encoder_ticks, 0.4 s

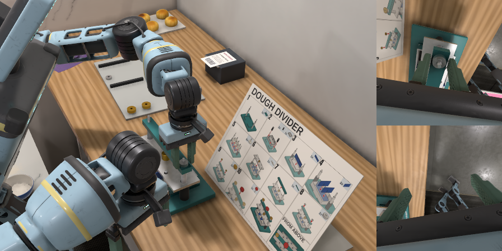R joints 140 64 -92 104 -76 105 -98, 468 -363 1058, 0 0 -100, -64 -77 0, 110. L joints 130 1 -96 69 103 -88 7, 539 -44 973, 0 0 -100, -87 -50 1, 32. Torso joints 386. Base. Camera 577 -953 1789, -2 79 -61, 100 2 -1
3644,2774,1005,3232,1182,3242,928,110,3530,2061,952,2836,3225,1042,2130,32,386,0,0,2048

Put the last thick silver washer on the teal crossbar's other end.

3645,2774,1005,3232,1182,3243,929,110,3580,2061,988,2812,3257,984,2123,32,385,0,0,2048
